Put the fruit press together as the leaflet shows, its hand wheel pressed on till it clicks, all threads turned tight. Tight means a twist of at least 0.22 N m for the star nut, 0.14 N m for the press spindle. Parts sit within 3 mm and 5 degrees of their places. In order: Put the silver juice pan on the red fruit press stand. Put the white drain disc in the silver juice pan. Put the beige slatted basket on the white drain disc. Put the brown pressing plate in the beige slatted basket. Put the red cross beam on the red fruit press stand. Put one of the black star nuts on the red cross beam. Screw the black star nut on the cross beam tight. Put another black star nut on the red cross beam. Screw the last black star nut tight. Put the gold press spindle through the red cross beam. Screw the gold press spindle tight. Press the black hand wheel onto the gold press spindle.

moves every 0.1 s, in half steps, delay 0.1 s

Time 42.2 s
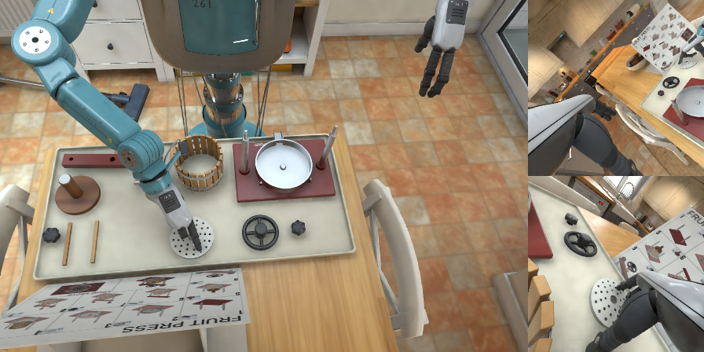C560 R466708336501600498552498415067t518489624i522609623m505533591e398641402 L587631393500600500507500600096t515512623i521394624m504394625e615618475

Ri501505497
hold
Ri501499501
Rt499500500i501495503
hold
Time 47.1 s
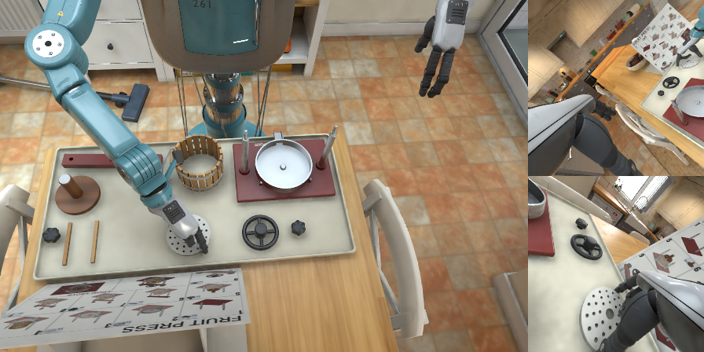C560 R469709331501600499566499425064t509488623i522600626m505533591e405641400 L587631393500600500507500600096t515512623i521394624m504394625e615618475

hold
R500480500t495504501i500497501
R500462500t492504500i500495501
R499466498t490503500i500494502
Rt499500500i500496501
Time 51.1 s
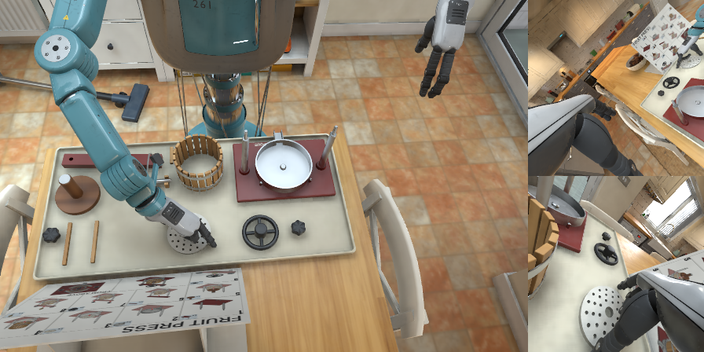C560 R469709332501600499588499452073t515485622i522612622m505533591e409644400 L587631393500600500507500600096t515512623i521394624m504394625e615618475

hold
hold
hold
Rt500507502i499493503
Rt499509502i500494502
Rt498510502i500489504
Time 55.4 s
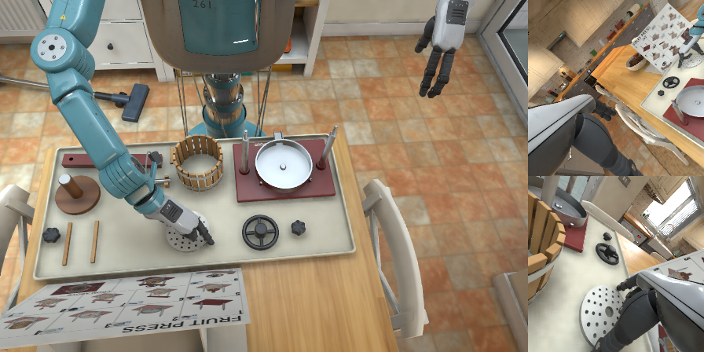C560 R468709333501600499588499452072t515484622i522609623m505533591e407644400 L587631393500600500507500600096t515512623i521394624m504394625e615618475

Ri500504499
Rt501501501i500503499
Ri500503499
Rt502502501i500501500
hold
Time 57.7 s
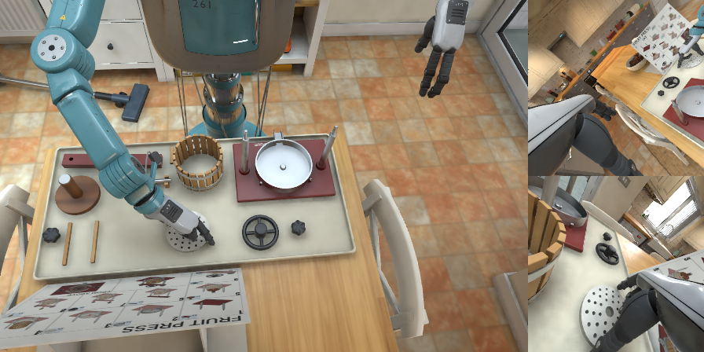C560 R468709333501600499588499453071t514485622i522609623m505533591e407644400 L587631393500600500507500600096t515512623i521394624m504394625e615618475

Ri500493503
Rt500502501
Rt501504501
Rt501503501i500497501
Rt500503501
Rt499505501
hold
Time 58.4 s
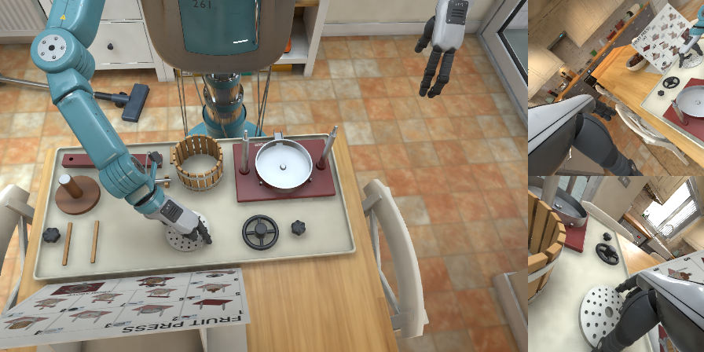C560 R468709333501600499588499453064t512489623i522602625m505533591e407644400 L587631393500600500507500600096t515512623i521394624m504394625e615618475

hold
R500498500i500497501
R500496500
R500494500
R500492500
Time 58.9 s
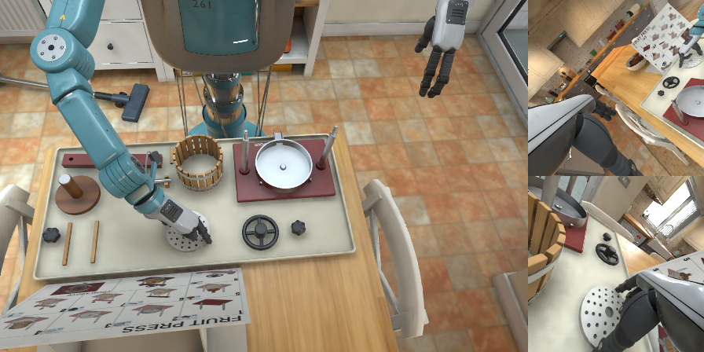C560 R468708333501600499588499453063t511490623i522602625m505533591e407644400 L587631393500600500507500600096t515512623i521394624m504394625e615618475

R500488500
R500486500t498504501
hold
Rt500501500
hold
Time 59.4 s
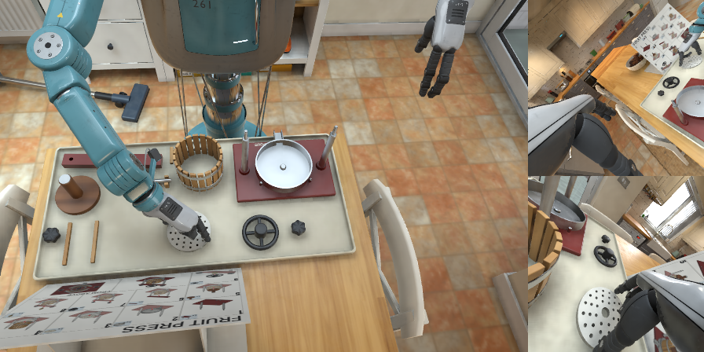C560 R468706333501600499588499453057t510494624i522599626m505533591e406643400 L587631393500600500507500600096t515512623i521394624m504394625e615618475

hold
hold
R491484508499520498500
R484470518499540498500
R479474529498552497500
R479488534498558497500e442510525
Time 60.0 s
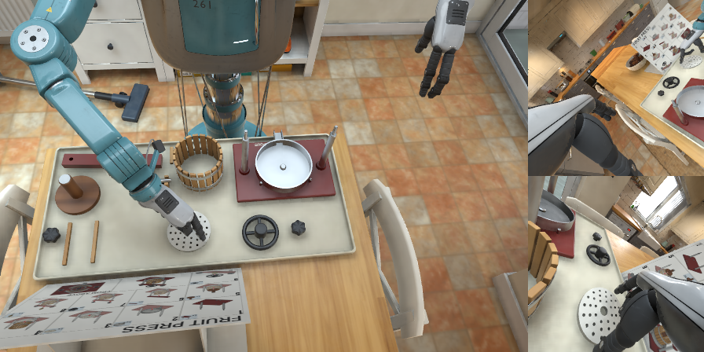C560 R466702336501600498578498437057t510495624i522599626m505533591e399640401 L587631393500600500507500600096t515512623i521394624m504394625e615618475

R484494523498546497500
R491496508498524497500
hold
hold
hold
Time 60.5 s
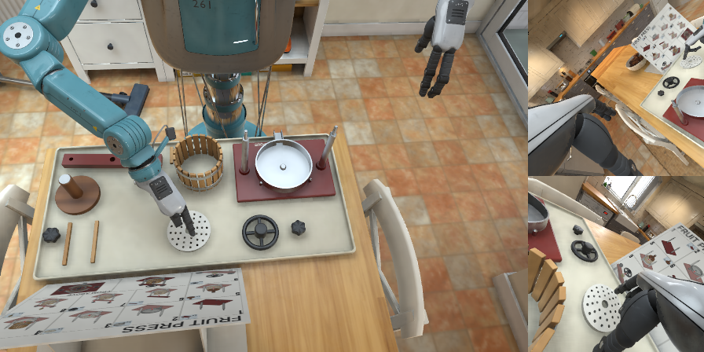C560 R463701339503600496559495420057t510495624i522599626m505533591e390642405 L587631393500600500507500600096t515512623i521394624m504394625e615618475

Rt504509500i500505498
Rt504514501i500499500
Rt503514501i500499500
Rt502512500i500501500
hold
hold
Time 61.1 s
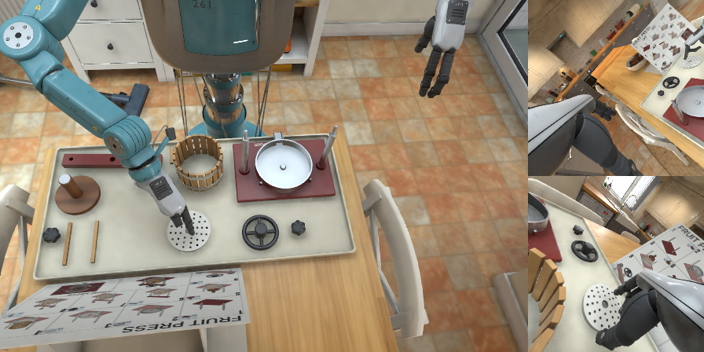C560 R463701339503600496559495420039t515511625i522597627m505533591e391642405 L587631393500600500507500600096t515512623i521394624m504394625e615618475

Ri501500500
Rt500501500i500499500
hold
Ri500502500
Ri500504499
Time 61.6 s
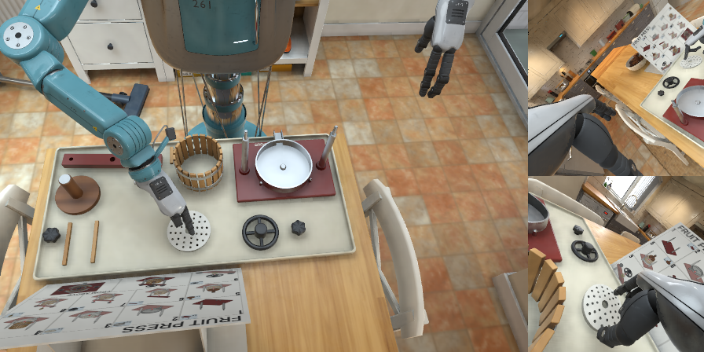C560 R463701339503600496559495420035t515514625i522595627m505533591e391642405 L587631393500600500507500600096t515512623i521394624m504394625e615618475

Ri500503499
Ri500498500
Ri500502499
Ri500494501
Ri500493501
Ri500492501
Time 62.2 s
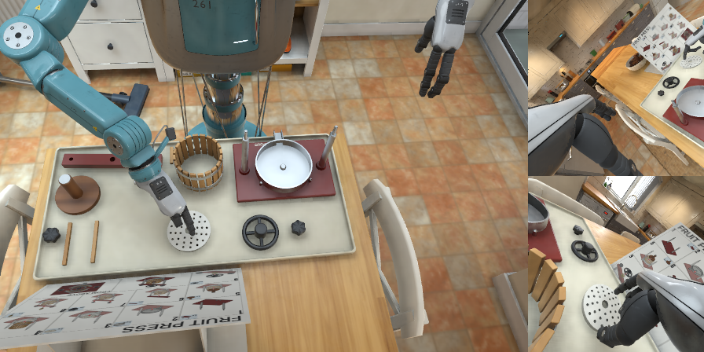C560 R463701339503600496559495420035t515514625i522595627m505533591e391642405 L587631393500600500507500600096t515512623i521394624m504394625e615618475

Ri500495500
Ri500496500
Ri500496500
Ri500496500
Ri500496500
hold
Ri500497499
hold
Ri499498499
R500502500i499496499
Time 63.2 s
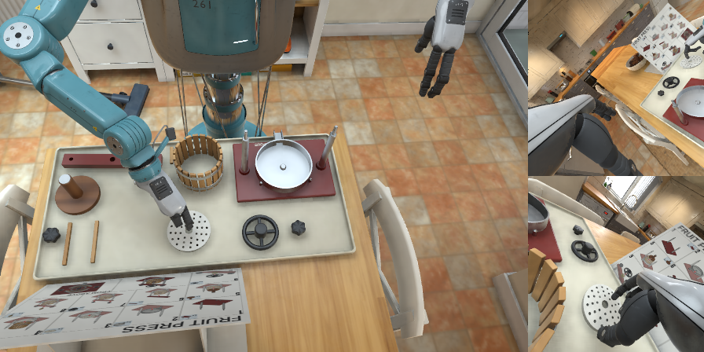C560 R463701339503600496559495420028t515515625i522581626m505533591e391642405 L587631393500600500507500600096t515512623i521394624m504394625e615618475

R500510500
R498518501503500501500
R498522501504500502500
R497520499
R497514499
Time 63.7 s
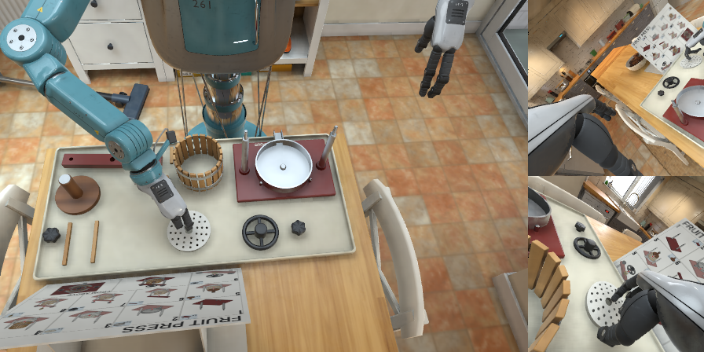C560 R463704340502600497559497420026t515515625i521578626m505533591e391643405 L587631393500600500507500600096t515512623i521394624m504394625e615618475

hold
hold
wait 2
R502506499501500502500
R504512499504500502500
R503516501
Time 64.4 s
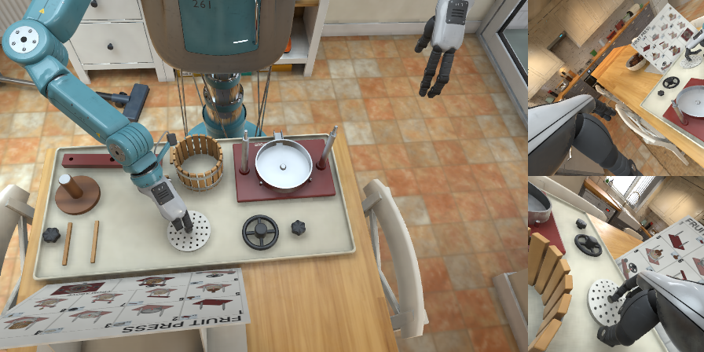C560 R463706340501600498559498419026t515515625i521578626m505533591e392644405 L587631393500600500507500600096t515512623i521394624m504394625e615618475

R501514502
R500508500
hold
hold
Ri500493500
Ri501489502
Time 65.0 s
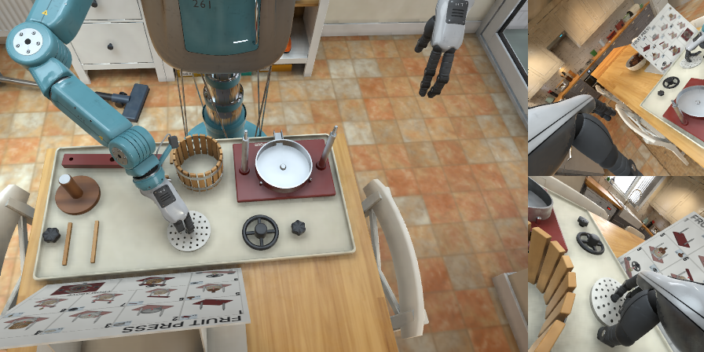C560 R463708340501600499559499420027t515514625i521578626m505533591e394645404 L587631393500600500507500600096t515512623i521394624m504394625e615618475

Rt500513500i501489502
Rt498518500i501488501
Ri502488500
Rt498513499i501486499
Ri500484498
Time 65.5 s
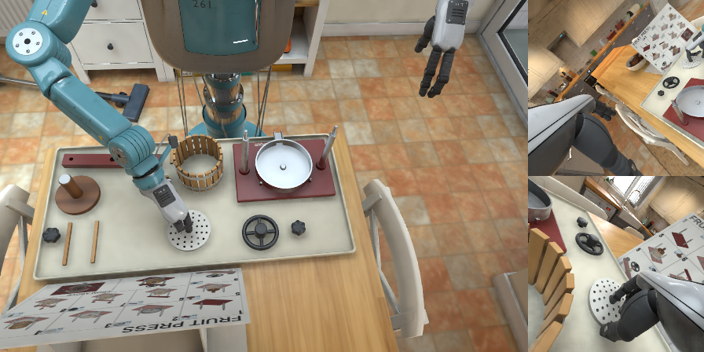C560 R463708339501600499559498419017t512521626i523571629m505533591e393644404 L587631393500600500507500600096t515512623i521394624m504394625e615618475

R498508501t502511499
Rt504511499
Rt506511499i498487498
Rt508511499
Rt509511499
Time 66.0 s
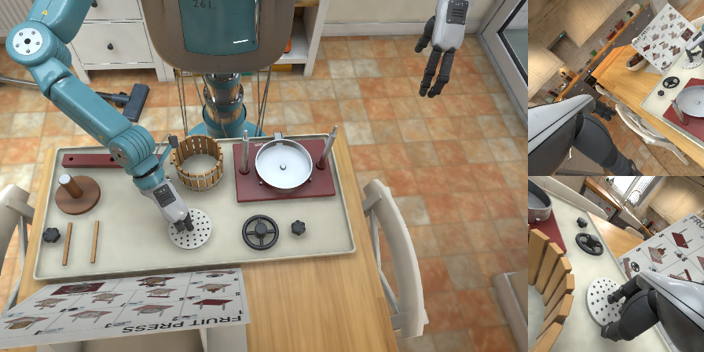C560 R463708339501600499559498419016t511520626i526569629m505533591e393644404 L587631393500600500507500600096t515512623i521394624m504394625e615618475

hold
R498506501
R498502501
R498496501
R498492501
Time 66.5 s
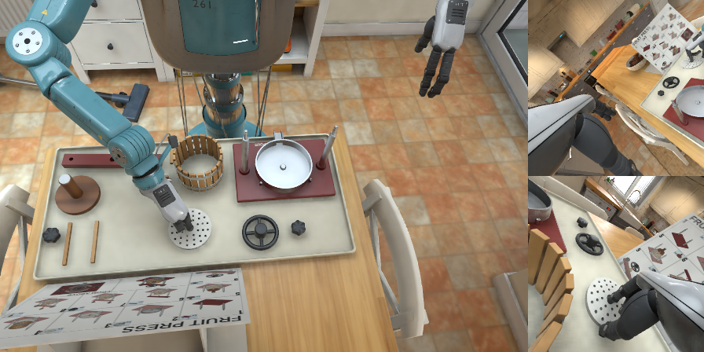C560 R463707339501600499559498420017t515519626i526568629m505533591e393644404 L587631393500600500507500600096t515512623i521394624m504394625e615618475

R500486500
R498484501
R500482500t495510498i499491498
Rt492511498i499490498
R502496499t491511498i499489498
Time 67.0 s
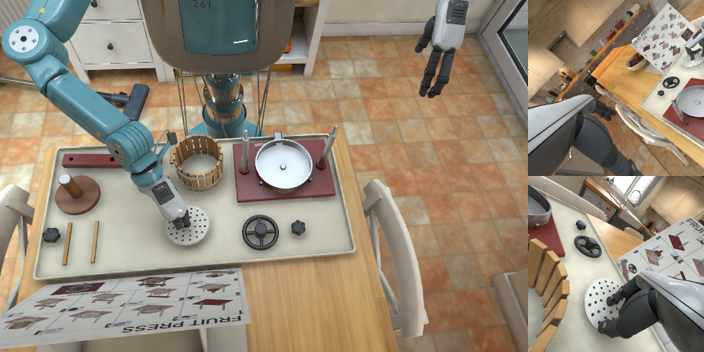C560 R463704340501600499559499419011t516522626i525563629m505533591e392643404 L587631393500600500507500600096t515512623i521394624m504394625e615618475

Rt497510498i498489498
Rt505509499
Rt513508500i499491498
hold
hold
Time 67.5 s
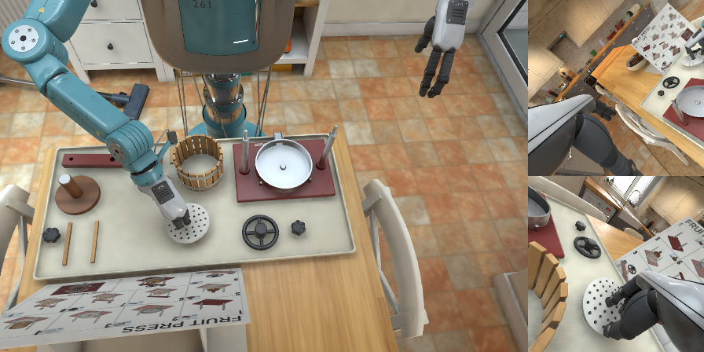C560 R463704340501600499559499419010t510522626i526561628m505533591e393643404 L587631393500600500507500600096t515512623i521394624m504394625e615618475

R500490500
R500480500
R500474500
R500478500
R498486501
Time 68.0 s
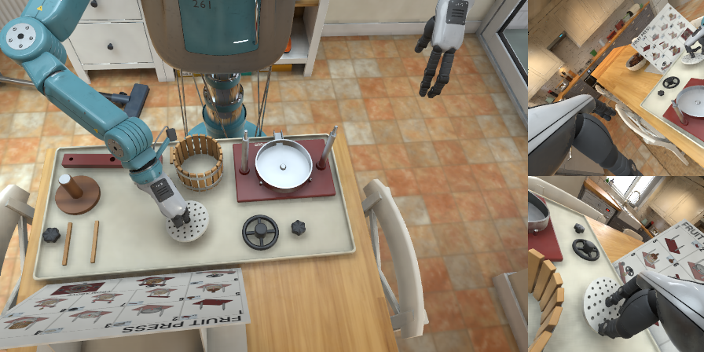C560 R463700340501600499559499419011t516521627i527560628m505533591e392641404 L587631393500600500507500600096t515512623i521394624m504394625e615618475

hold
hold
hold
R502482499
R502462499
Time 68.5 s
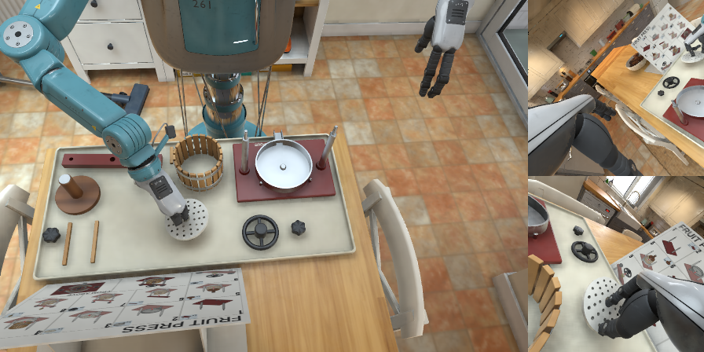C560 R463698340501600499559499419011t516521627i527560628m505533591e391641404 L587631393500600500507500600096t515512623i521394624m504394625e615618475

R506446501
R514446503
R534450501e520472484
R553462503501500502500
R568478504501502502500
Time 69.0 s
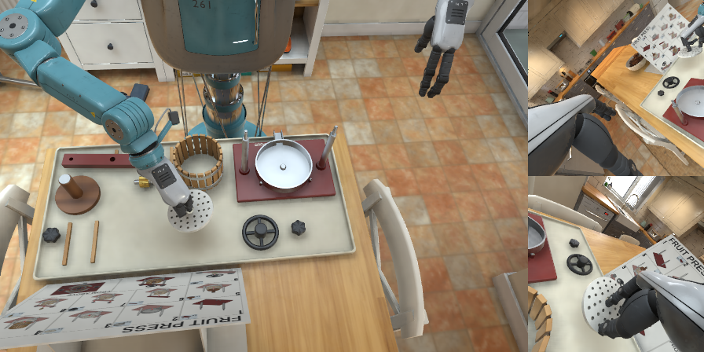C560 R468686340501600499559499419011t516521627i527560628m505533591e392635402 L587631393500600500507500600096t515512623i521394624m504394625e615618475

R578490505
R584498506500502500500
R584500506501502502500
R584500506
R583500504500502500500
